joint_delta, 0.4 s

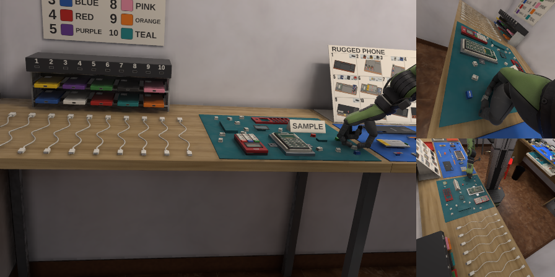R joints -41 40 87 -16 55, 214 -436 2, -1 1 -100, 94 -35 -1, 3, tips 18 33 107, 18 59 108, 6 44 68, -10 40 59. Torso joints 864. Base. Camera 608 665 355, 3 -95 -31, -100 -5 7

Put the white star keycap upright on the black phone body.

R470537544476548497t500504499i501495498m500501497r500501499 B500500500
